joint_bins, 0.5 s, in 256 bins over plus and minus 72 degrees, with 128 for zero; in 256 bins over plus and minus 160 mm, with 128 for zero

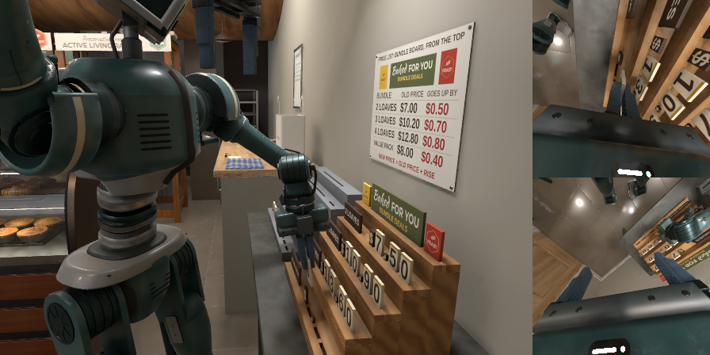R joints 144 29 -97 104 -39 98 -104, 301 -81 1343, 0 0 -100, 0 100 0, 110. L joints 42 40 -63 126 47 -99 11, 359 131 942, 17 -2 -98, 86 49 14, 5. Torso joints 493. Base. Camera 571 -542 1288, -41 89 -22, 91 42 0

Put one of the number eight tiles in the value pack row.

128 128 128 128 128 128 128 255 124 124 123 118 119 136 126 0 128 128 128 128
